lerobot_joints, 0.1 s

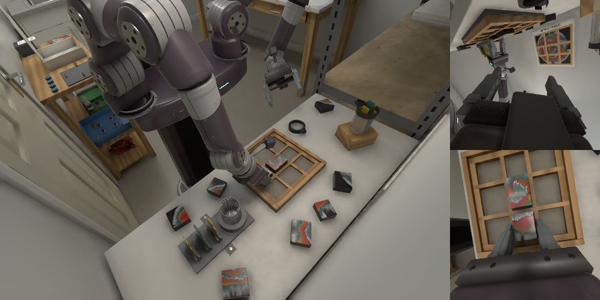R joints -11 28 50 86 72 29 34, 396 -16 33, -1 47 -88, 100 0 -1, 46. L joints 76 46 46 116 -109 -73 128, 279 224 134, 78 -62 -11, 60 68 43, 94. Torso joints 740. Base. Camera 652 -283 611, -54 34 -77, 64 76 -12
{"right_j1.pos": -11.3, "right_j2.pos": 28.0, "right_j3.pos": 50.3, "right_j4.pos": 86.1, "right_j5.pos": 71.5, "right_j6.pos": 29.3, "right_j7.pos": 34.0, "right_grip.pos": 49, "left_j1.pos": 75.6, "left_j2.pos": 45.6, "left_j3.pos": 45.8, "left_j4.pos": 116.2, "left_j5.pos": -108.6, "left_j6.pos": -73.4, "left_j7.pos": 128.2, "left_grip.pos": 100, "t1.pos": 740.2, "forward.pos": 0.0, "left.pos": 0.0, "turn_left.pos": 0.0}

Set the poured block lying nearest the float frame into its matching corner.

{"right_j1.pos": -11.3, "right_j2.pos": 27.5, "right_j3.pos": 49.9, "right_j4.pos": 86.7, "right_j5.pos": 71.0, "right_j6.pos": 29.4, "right_j7.pos": 34.6, "right_grip.pos": 60, "left_j1.pos": 73.3, "left_j2.pos": 44.4, "left_j3.pos": 46.3, "left_j4.pos": 116.8, "left_j5.pos": -105.8, "left_j6.pos": -73.5, "left_j7.pos": 126.3, "left_grip.pos": 100, "t1.pos": 740.4, "forward.pos": 0.0, "left.pos": 0.0, "turn_left.pos": 0.0}
